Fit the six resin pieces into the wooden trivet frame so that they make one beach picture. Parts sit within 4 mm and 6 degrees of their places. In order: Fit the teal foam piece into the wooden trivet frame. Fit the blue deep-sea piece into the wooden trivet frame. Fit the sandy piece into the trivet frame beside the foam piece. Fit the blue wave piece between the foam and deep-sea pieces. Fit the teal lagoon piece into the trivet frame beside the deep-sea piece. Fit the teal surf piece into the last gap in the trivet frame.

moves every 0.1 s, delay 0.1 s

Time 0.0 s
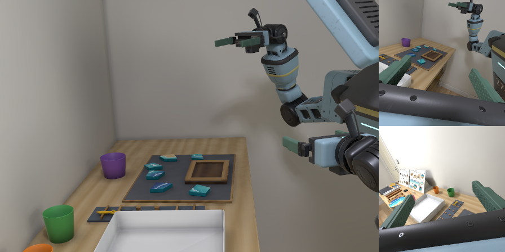C515 R528528607422507438438501578110e594597653 L558567468472506596596502527110e618625400

hold
B501498501
B502493503
B505486506
B507478508
B509473510
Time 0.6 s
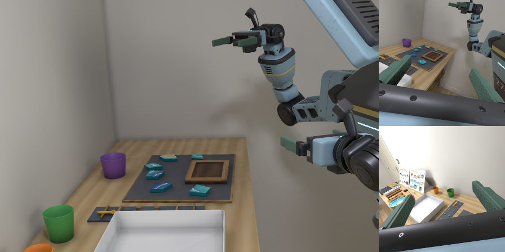C515 R525527609423507437437500578110e591597655 L557567470471506596596502529110e617625402

B511469512
B512467513
B511467513
B511469513
B510472512
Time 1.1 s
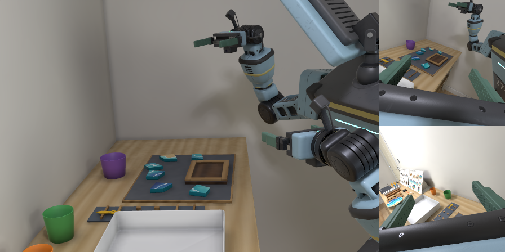C515 R510528618426507433433501575110e575597667 L548567480467506594594502533110e612625415

B508477509
B506483507
B503489504
hold
hold
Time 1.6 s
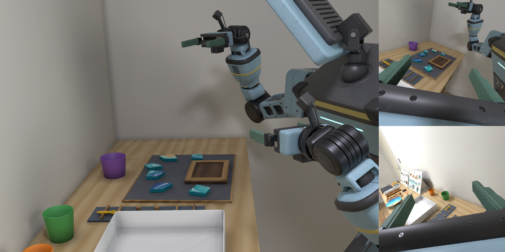C515 R501528623428507431431501573110e563597674 L543567486464506593593502536110e609625424

hold
hold
hold
hold
hold
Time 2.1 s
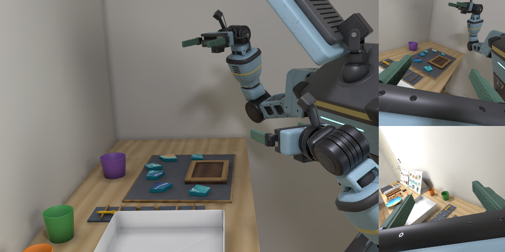C515 R502528622427507431431501573110e563597674 L544567486464506593593502536110e609625424

R500500500500500500460
R499501500501500499460
R497501500502500497460
R492502500504501493467
R486503501506502490500
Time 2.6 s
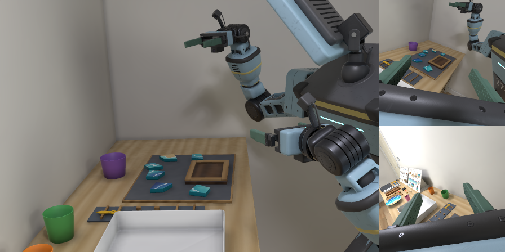C515 R501528622428511432431501573072e563595674 L544567486464506593593502536110e609625424

R481506502507502489500
R478511502508502489500
R477521502508502489500
R477532502508503489500
R477542502508503490500
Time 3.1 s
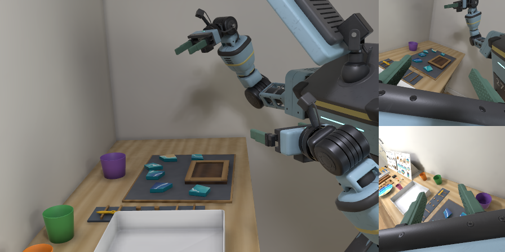C515 R488537624430537438436506576060e563582677 L544567486464506593593502536110e609625424

R477548503508503490500
R477551503507503489500
R478551502508503489500
R478550503508504490500
R478550503508504490500
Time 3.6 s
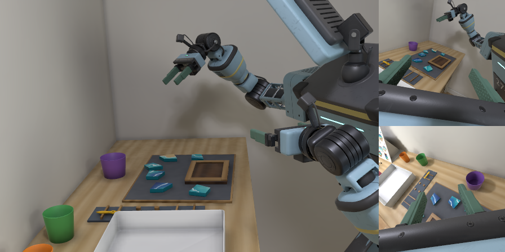C515 R476564625437559449442507581060e563583677 L544567486464506593593502536110e609625424

R477551503508504490500
R478551503508504490500
R478550503508504490500
R478549504509505490500
R478549504509505491500
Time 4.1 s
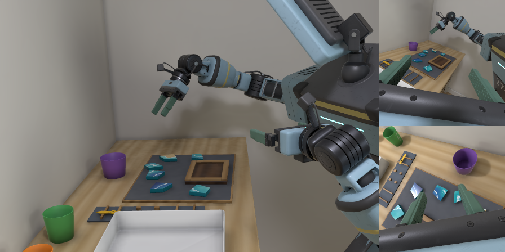C515 R465589627446575462448506585060e562577676 L544567486464506593593502536110e609625424

R479550503508505491500
R482549503508505491500e477468482
R486547503508504491500
R492541502507503493500
R496532501505503495500
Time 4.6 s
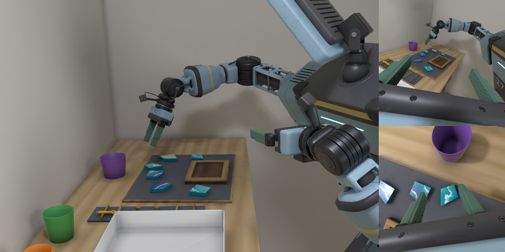C515 R455618629459589480457501590060e549557667 L544567486464506593593502536110e609624424

R499520501
R500510500
R500504500
R500501500501500500500
hold
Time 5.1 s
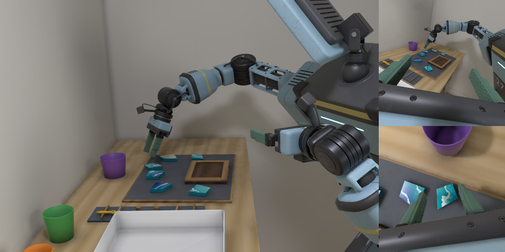C515 R454624630461590482458500591060e546557665 L544567486464506593593502536110e609624424

R500499499500500500500
R500501500
R501508502
R501516504
R501521504
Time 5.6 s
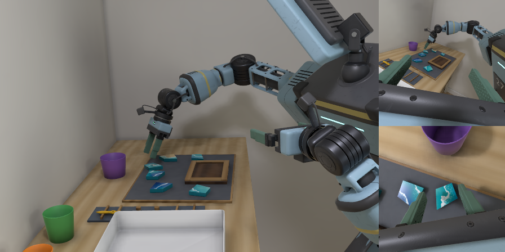C515 R455626630461590483458500591060e546557665 L544567486464506593593502536110e609625424

R501522503
R501518501
R501511500
R500505500
hold
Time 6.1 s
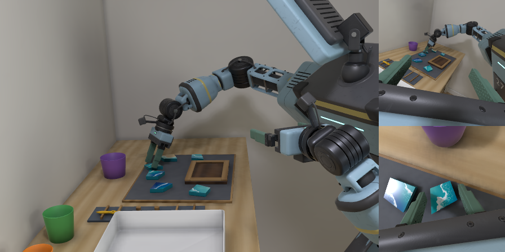C515 R455635631461590482458500591060e545559665 L544567486464506593593502536110e609625424

hold
R500500500500500500484
hold
hold
hold
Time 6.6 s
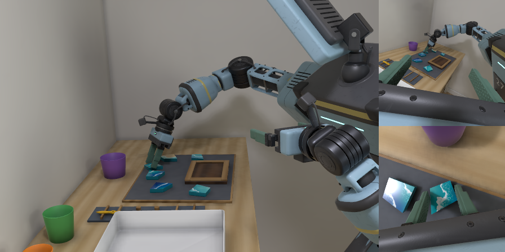C515 R455635631461590482458500591047e545559665 L544567486464506593593502536110e609625424

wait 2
R500496500
R500491500501500500500
R500484499
R502479498500499500500
R507480494500494500500
R514484489500488500500
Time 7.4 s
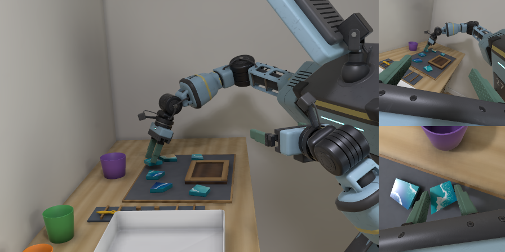C515 R455629630461590483458499591047e546558665 L544567486464506593593502536110e609625424

R524491482500484500500
R533497476500482500500e516518515
R537500473500481500500
R538500473500481499500
R539500472500481499500
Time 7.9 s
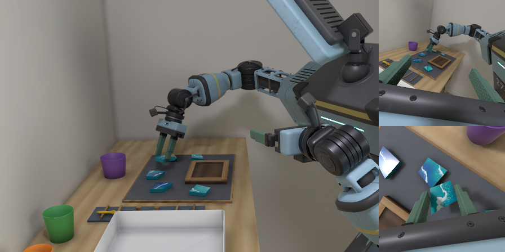C515 R469625620467590473433498575047e554564672 L544567486464506593593502536110e609625424

R539501472500481499500
R539503472499481499500
R538505473499481499500
R535507476500482499500
R529507480500483499500
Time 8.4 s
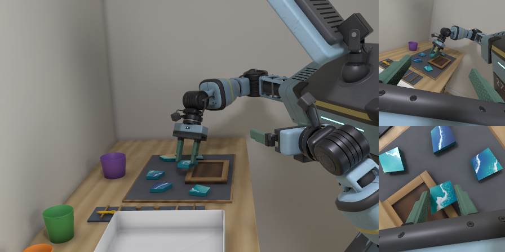C515 R492626603481591462410499543047e559573675 L544567486464506593593502536110e609625424

R519505487499487500500
R510503493499492500500
hold
hold
R500500500
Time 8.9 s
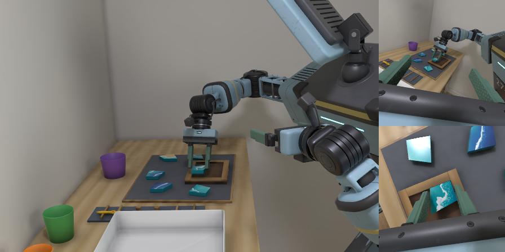C515 R499628598488591459404499527047e559573675 L544567486464506593593502536110e609625424

hold
hold
R500502500
R499504500500500499500
R499504500
R500504500
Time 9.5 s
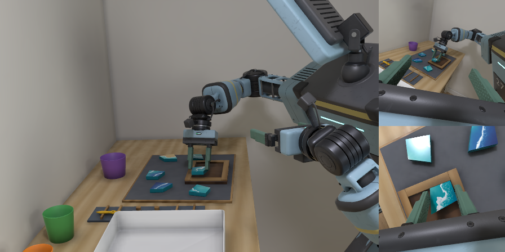C515 R499630597489591459404500528047e558572675 L544567486464506593593502536110e609625424

R501504500
R500504500
R499504500
R499504499
R499503499
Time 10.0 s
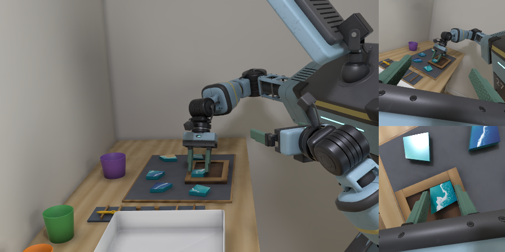C515 R498632597489591459404500528047e558572675 L544567486464506593593502536110e609625424

R499502500
R500501500
hold
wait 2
R500500500500500500507
hold
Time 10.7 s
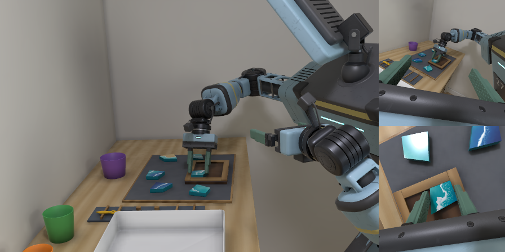C515 R498632597489591459404500528047e558571674 L544567486464506593593502536110e609625424

hold
hold
R500499500
R500497500
R499493499
R498490499500501500500
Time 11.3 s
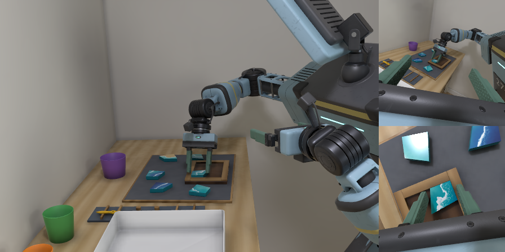C515 R498632597488591459404500528054e558571674 L544567486464506593593502536110e609625424

R493489497501503500512
R485490493501506500500
R475493488501508500500e479467482
R467498485501509500500
R463501482500510500500
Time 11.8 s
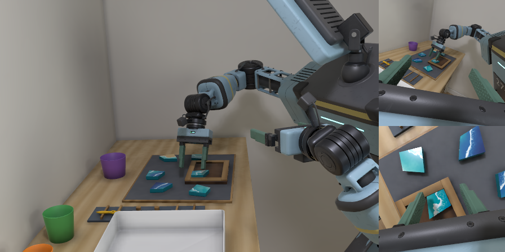C515 R490627594485591462407500537066e549557667 L544567486464506593593502536110e609625424

R461501481500510501500
R464502482500510501500
R468503484500510501500
R476503489500509501500
R486502494500506501500
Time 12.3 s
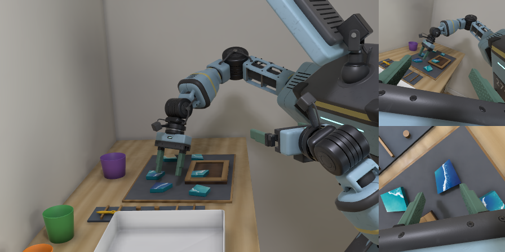C515 R472628585478591465415499552066e536549653 L544567486464506593593502536110e609625424

R494501498
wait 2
R500500500
hold
R500503500
R500508500
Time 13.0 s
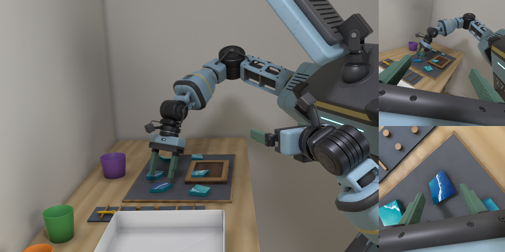C515 R468628584476591467417499556066e534548649 L544567486464506593593502536110e609625424

R500512501499500500500
R500514501
R500513500
R500509500
R500505500
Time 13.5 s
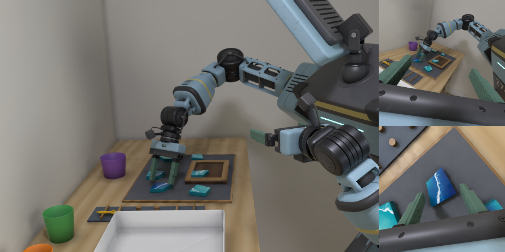C515 R468634584476591466417499556066e533550649 L544567486464506593593502536110e609625424

hold
hold
R500500500500500500483
hold
hold
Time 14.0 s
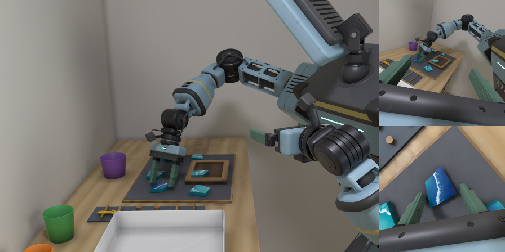C515 R468636584476591466417499556055e532551649 L544567486464506593593502536110e609625424

hold
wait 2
R500496500
R500491500
R500484500
R501479501
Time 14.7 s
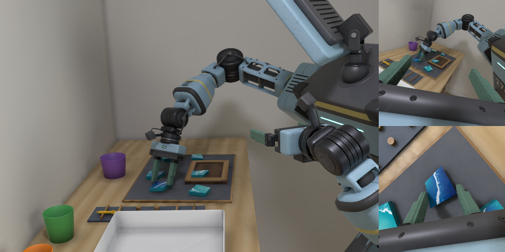C515 R468634584476591466417499556053e533550649 L544567486464506593593502536110e609625424

R506480507500499500500
R511484514500498500500
R518491525500497500500e522510530
R524497533500497499500e528520537
R528500537500497499500e534528540
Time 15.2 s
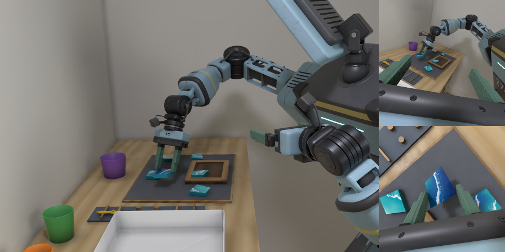C515 R474625592477591465416499554053e544552662 L544567486464506593593502536110e609625424

R529500537501496500500e537540539
R527500534501496500500e537555534
R525501532500496499500e535568525
R526502533500497499500e536574516
R527503536500497500500e538568508
